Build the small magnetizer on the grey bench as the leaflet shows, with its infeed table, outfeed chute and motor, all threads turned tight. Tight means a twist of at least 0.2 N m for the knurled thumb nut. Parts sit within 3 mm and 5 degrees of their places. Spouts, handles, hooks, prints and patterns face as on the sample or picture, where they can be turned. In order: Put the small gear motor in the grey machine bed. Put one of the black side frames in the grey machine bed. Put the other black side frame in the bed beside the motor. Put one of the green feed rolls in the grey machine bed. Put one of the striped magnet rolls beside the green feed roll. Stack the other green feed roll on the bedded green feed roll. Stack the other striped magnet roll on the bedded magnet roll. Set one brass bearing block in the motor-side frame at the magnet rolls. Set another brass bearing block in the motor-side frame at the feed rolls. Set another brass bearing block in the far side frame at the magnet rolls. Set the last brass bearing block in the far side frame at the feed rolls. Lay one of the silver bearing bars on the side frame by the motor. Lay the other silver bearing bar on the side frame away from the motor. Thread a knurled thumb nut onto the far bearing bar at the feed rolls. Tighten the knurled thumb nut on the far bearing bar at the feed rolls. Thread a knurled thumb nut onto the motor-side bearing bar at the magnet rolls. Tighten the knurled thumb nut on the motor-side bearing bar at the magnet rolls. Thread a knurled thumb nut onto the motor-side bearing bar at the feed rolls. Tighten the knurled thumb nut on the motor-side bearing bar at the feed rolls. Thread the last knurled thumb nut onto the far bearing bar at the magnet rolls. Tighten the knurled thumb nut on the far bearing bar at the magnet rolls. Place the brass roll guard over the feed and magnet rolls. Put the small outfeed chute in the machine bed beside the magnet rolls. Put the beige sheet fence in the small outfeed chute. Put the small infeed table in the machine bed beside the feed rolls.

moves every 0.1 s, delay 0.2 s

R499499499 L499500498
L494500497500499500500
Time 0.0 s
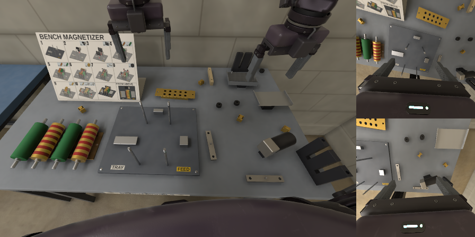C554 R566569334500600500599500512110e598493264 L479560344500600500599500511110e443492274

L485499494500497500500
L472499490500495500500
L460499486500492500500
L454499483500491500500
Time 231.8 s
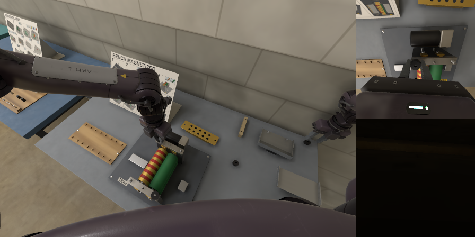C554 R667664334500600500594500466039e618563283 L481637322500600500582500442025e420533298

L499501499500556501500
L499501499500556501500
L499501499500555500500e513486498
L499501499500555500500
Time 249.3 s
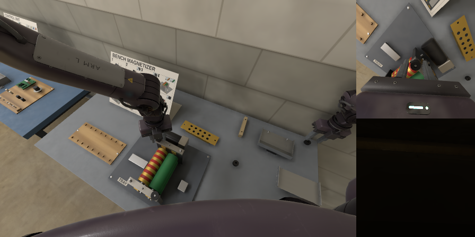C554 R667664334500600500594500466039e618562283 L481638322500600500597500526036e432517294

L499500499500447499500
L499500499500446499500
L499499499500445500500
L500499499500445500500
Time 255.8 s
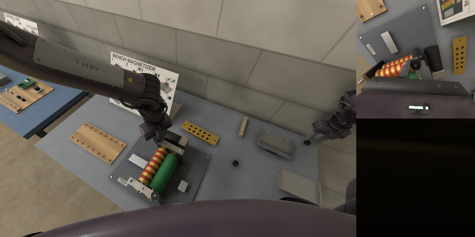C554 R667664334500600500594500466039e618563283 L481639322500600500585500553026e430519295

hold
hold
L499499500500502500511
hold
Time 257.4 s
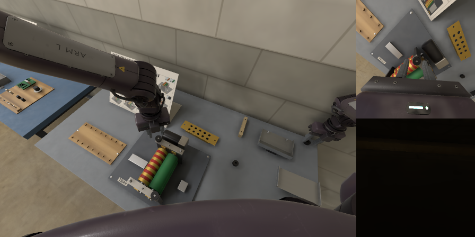C554 R667671334500600500594500466039e614569286 L479628323499600500596501530036e429511290

L460507528500490500500
L461513527501491500500
R498498497501500500497 L464514525501491500500
L471511520500492500500
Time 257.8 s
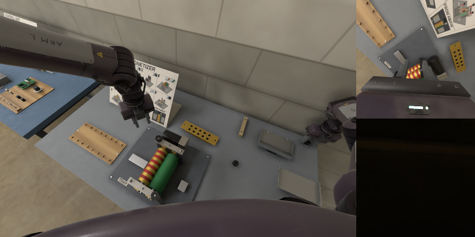C554 R668674334500600500594500466036e611573288 L465626334500600500591500541036e422512288

R498498497500500500497 L480507513500495500500
L489503506
R498498498500500500497 L496501501501499501500
hold
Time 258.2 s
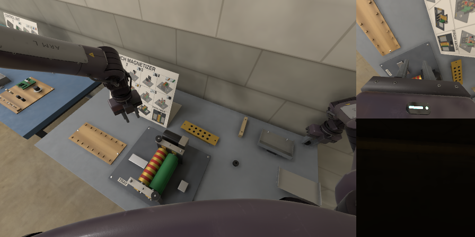C554 R668674334500600500594501466030e612572287 L452631344500600500586500552036e419517290

R498498498500500499497 L500499498
hold
R498498498500500500497
R498498497
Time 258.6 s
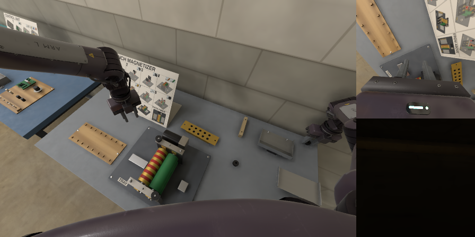C554 R668674334500600500594500466027e612572287 L450632345499600500585500553036e419517290

R497498497501500500497
hold
R498498498500500500500
hold
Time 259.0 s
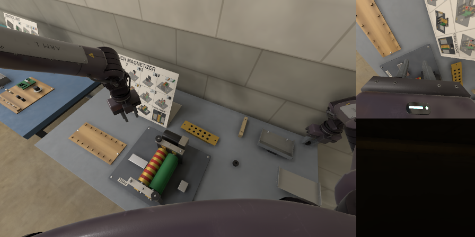C554 R668674334500600500594500466026e613572287 L450632345499600500585500553036e419517290

R498498498
hold
hold
L499499498
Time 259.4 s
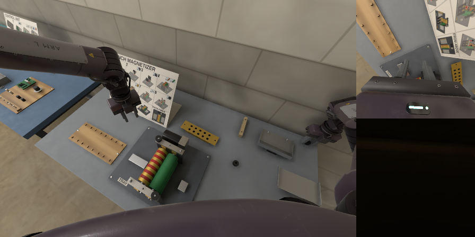C554 R668674334500600500594500466026e612572287 L450632345499600500585500553036e419517290

R498497497 L499499498
hold
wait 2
R497490498
R496482497
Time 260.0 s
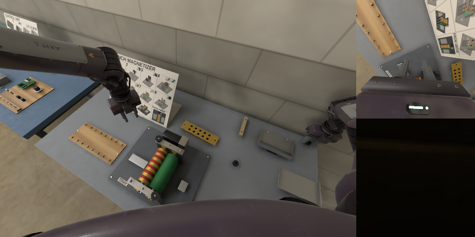C554 R668674334500600500594500466026e613572287 L450632345499600500585500553036e419517290

R492480495500498500500
R483481493500494500500
R471480491500489500500
R461477490500486500500
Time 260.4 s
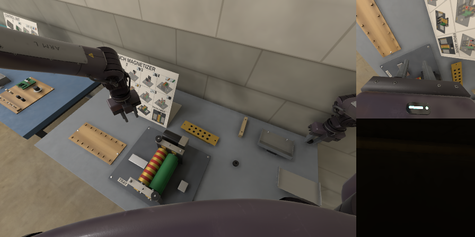C554 R666668333500600500595500467026e617565283 L450632345499600500585500553036e418517290

R455475490500483500500
R453476489500482500500
R452477489500482501500
R452478489499482501500
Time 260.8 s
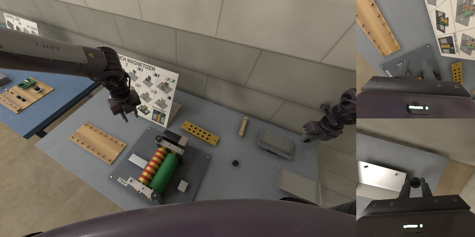C554 R654660331500600500599500483026e627555267 L450632345499600500585500553036e418517290

R452479489499482501500
R452480489500482500500
R452480490500482500500
R452481491499482501500 L499499498
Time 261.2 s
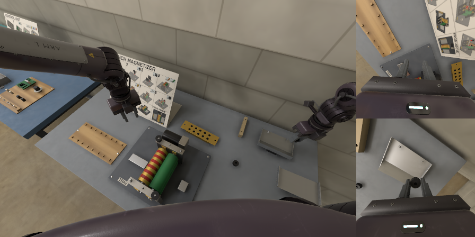C554 R631649326500600500599500515026e630554256 L450632345499600500585500553036e419517290

R451483491499482501500
R451485492500482500500
R452486492500482500500
R451486493500482501500
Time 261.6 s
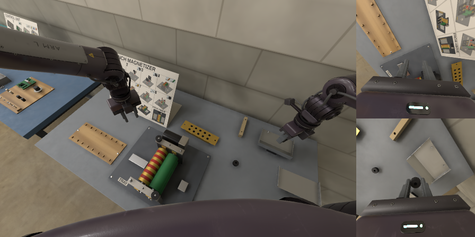C554 R610641322500600500591500541026e630553254 L450632345499600500585500553036e419517290

R450488494500482501500
R450489494499483500500
R450489494499483500500e490494532 Le503502502
R450490494500482500500e488492534
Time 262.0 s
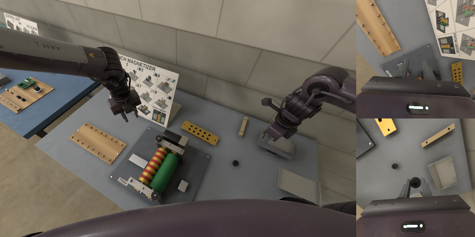C554 R589636320500600501576499565026e629553260 L450632345499600500585500553036e419517290

R450489494500482500500e485487536
R450490493500482501500e479481538
R450489494500482501500e476475538
R450488493500482500500e468470540
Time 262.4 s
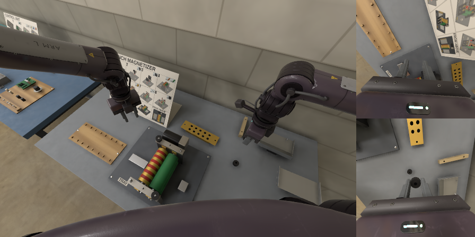C554 R570632318501600500559499581026e624549275 L450632345499600500585500553036e419517290

R449488492500482500500e462466538
R449488492500483500500e458469535
R450489492500483500500e456471530
R450490492500482501500e454477526
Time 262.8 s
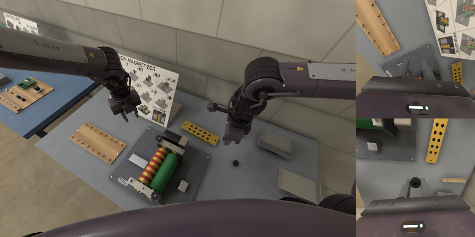C554 R545626315500600500531500595026e611536291 L451632345499600500585500553036e419517290

R452494492500482501500e455486523
R453499492500482500500
R456508493500482500500
R460516494500483501500
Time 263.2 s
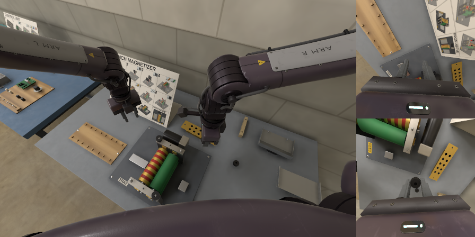C554 R524623312500600500504499600026e591525303 L451632345499600500585500553036e420517290

R471520495500488501500
R484520497500494500500
R495512498500497500500
R500503499500499501500
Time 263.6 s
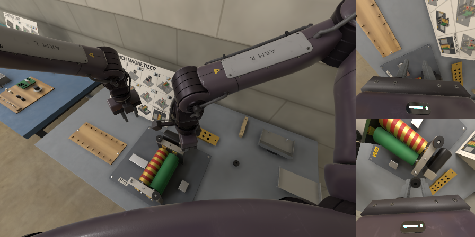C554 R507629310500600500480500598026e574528311 L451632345500600500585500553036e420517290

hold
hold
hold
hold
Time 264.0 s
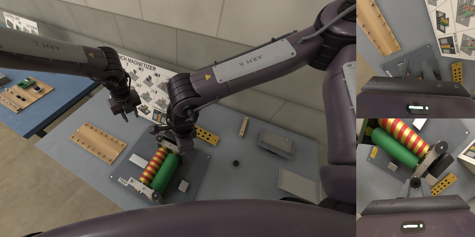C554 R505632309500600500477500597026e571530312 L451632345500600501585500553036e420516290

R501500499
R502501500
hold
hold
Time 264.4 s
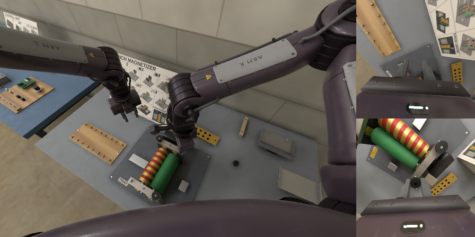C554 R505632310500600500478500597026e571530312 L451632345500600500585500553036e420517290

hold
R501502499e497499500
R501505498
R501506498501500500500
R500506499
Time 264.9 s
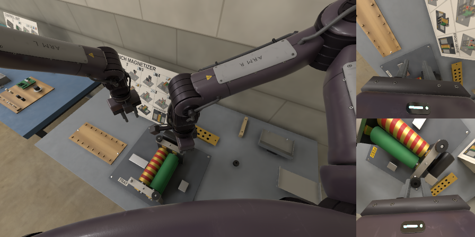C554 R506633310500600500478500597026e571530312 L451632345500600500585500553036e420516290

hold
hold
hold
hold
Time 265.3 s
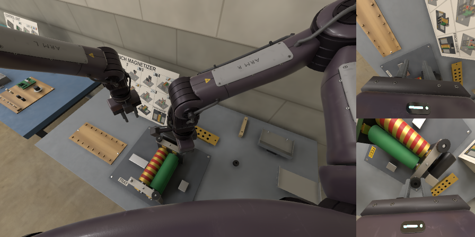C554 R506635310500600501478499597026e570531313 L451632345500600501585500553036e420517290

R501503499
R501506499
R501505499
hold
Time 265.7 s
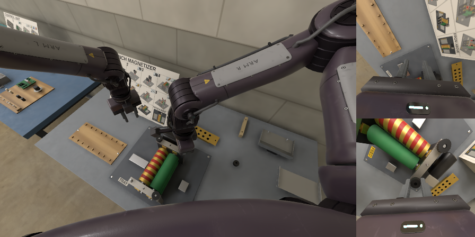C554 R506636310500600501478499597026e570531313 L451632345500600500585500553036e420517290

hold
hold
R501500499500519500490
R501500499500538500490
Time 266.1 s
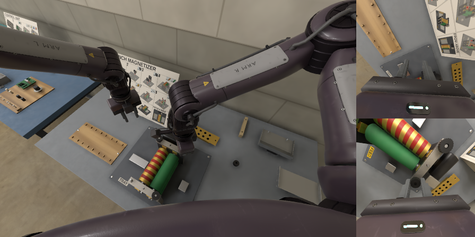C554 R506638310500600500478500597026e570532313 L451632345500600501585500553036e420517290

R501500499500544500490e503510502
R500500499500544500500
R500500499500544500500
R500500499500544500500e502508501
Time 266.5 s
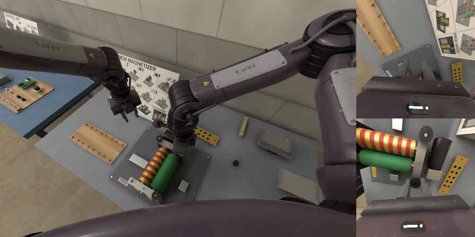C554 R506638309500600500530500595026e571536314 L451632345500600501585500553036e420517290

R500500499501544500500
R499500499501541500500
R500500499500526500500
hold
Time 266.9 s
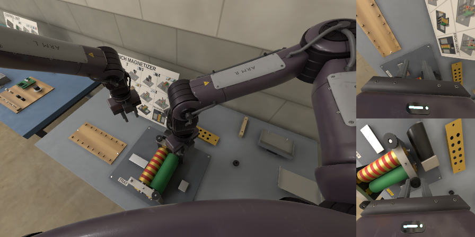C554 R505637309500600500583499556026e572539314 L451632345500600501585500553036e420517290

hold
hold
R500500499500500500510
hold
hold
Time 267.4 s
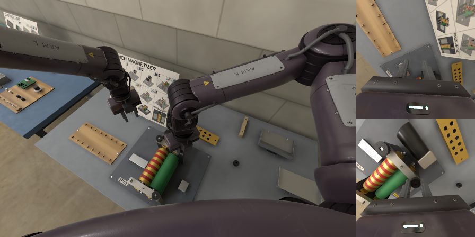C554 R505637309500600500590500543026e573541315 L451632345500600501585500553036e420516290

hold
R500499499
hold
R501499499501488500500
R501499499500466500500e497490499
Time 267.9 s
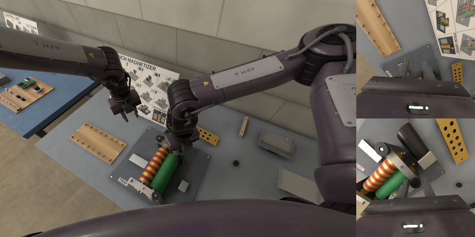C554 R505637309501600500590500543036e573541314 L451632345500600500585500553036e420516290

R501500500500451500500
R501500500500447500500
R501499499500447500500e496488498
R500499500500447500500
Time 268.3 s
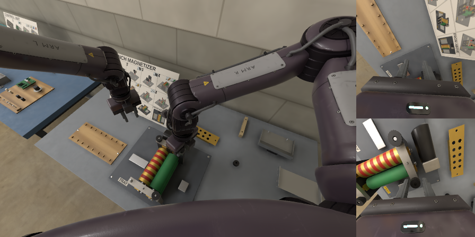C554 R505637309500600500563499578036e572538314 L451632345500600501585500553036e420516290

R500499500500446500500
R501499500500446500500e495490498
R500499500500447500500
R500500499500447499500e491488498
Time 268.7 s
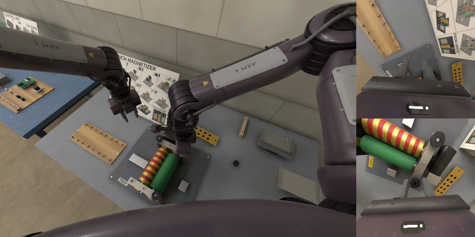C554 R506637310500600500487500599036e570533313 L451632345500600500585500553036e420516290

R500500499500447499500
R499499499500446500500e492487497
R500499499500447500500
R500499499500447500500
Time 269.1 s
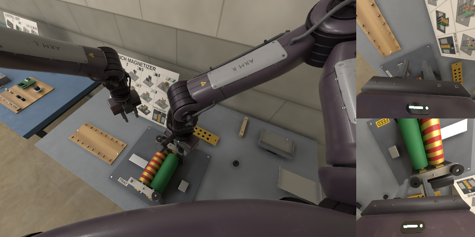C554 R505638310501600500425500566036e567528312 L451632345500600500585500553036e420517290

R500500499500447500500e490487495
R500500499500447500500
R500499498500446500500
R500499499500447500500
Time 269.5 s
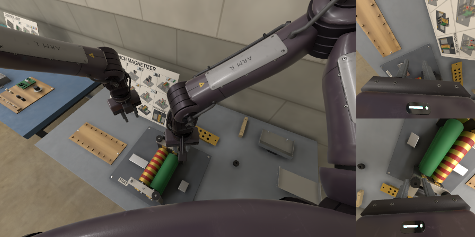C554 R505638310501600501402501482036e563522310 L451632345500600500585500553036e420517290

R500499499500447500500e489487494
R500499499500446500500e494494497
R501499498500447500500
R501500499499447500500e501502501
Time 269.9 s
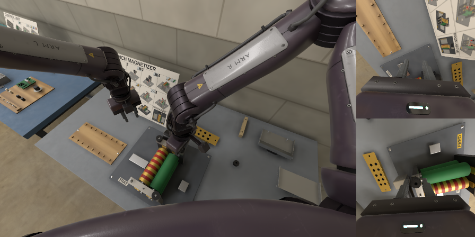C554 R505638310500600501446501416036e559516308 L451632345500600500585500553036e420517290

R501500499500446500500e500502501
R501500499500447500500e501503502
R501499499500459499500e501504502
R500499499500481500500
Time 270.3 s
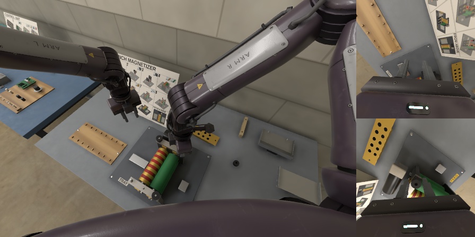C554 R505638310500600500525500403036e559516308 L451632345500600500585500553036e420517290

hold
R500499499500500500500
R501499499500500500464
hold
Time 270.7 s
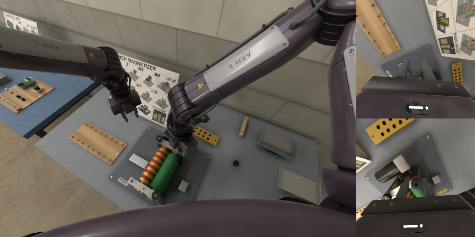C554 R505637310500600500558500419036e560516308 L451632345500600500585500553036e420517290

hold
hold
hold
hold
R499500500501512500500
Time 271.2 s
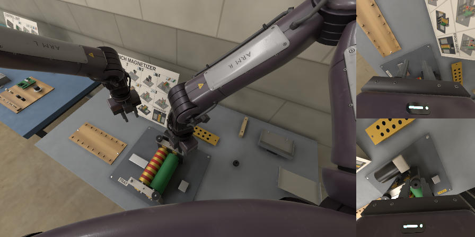C554 R505637310500600500558500419027e560516308 L451632345500600500585500553036e420517290

R499500500501534500500
R499500500500549500500
R499500500501553501500
R499500500501553501500e508513505
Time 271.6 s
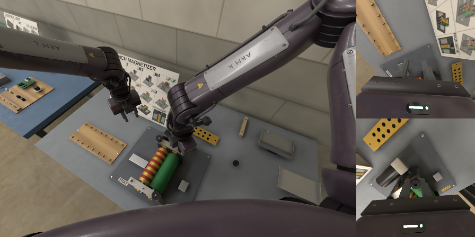C554 R505637310501600500538500407025e561518309 L451632345500600501585500553036e420517290

R499500500501554500500
R499500501501554500500
R499500501501554501500
R499500501501554500500e506512504
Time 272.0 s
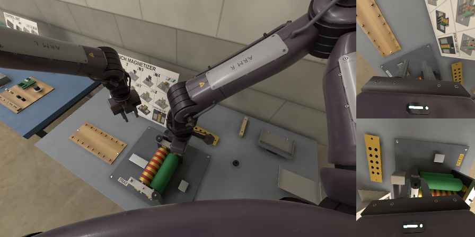C554 R505637310501600500460500408025e565524311 L451632345500600501585500553036e420517290

R500500501501554500500
R500500501501554500500
R500500502501554500500e505513503
R500500502501554500500
